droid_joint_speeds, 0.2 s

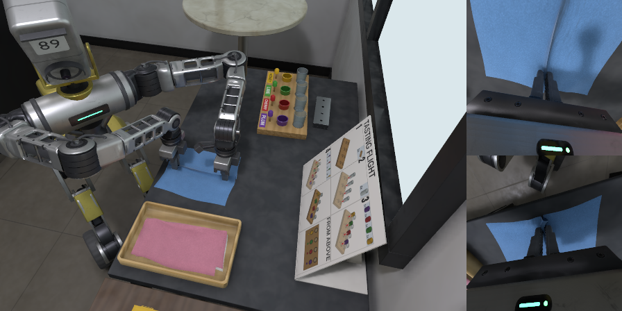R joints 100 -24 -100 87 -80 77 -110, 241 187 793, 0 0 -100, -62 79 0, 8. L joints 101 69 -107 116 90 -82 85, 386 299 793, 1 0 -100, -62 79 0, 6. Torso joints 270. Base. Camera 968 -123 1665, -54 42 -73, 60 80 1

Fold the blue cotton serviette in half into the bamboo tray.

[0.05, 0.02, 0.06, 0.04, 0.03, 0.04, 0.02, 0.96, 0.05, 0.01, 0.05, 0.02, 0.05, -0.08, 0.00, 0.93, 0.000, 0.000, 0.000, 0.00]
